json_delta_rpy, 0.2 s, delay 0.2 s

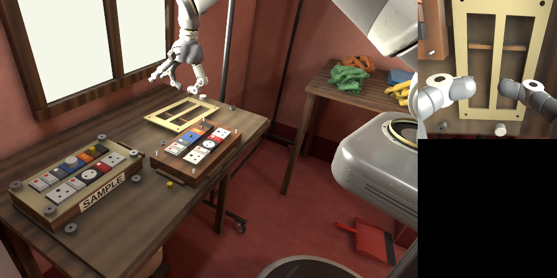R 726 102 144, -2 8 -100, 96 29 0, 23, tips 0 -25 158, 30 124 157, 0 21 160, -30 125 157. Camera 4 662 566, 59 -57 -57, -66 -75 7

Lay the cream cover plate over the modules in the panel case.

{"arm": {"position": {"x": 7.0, "y": -2.1, "z": -6.6}}}
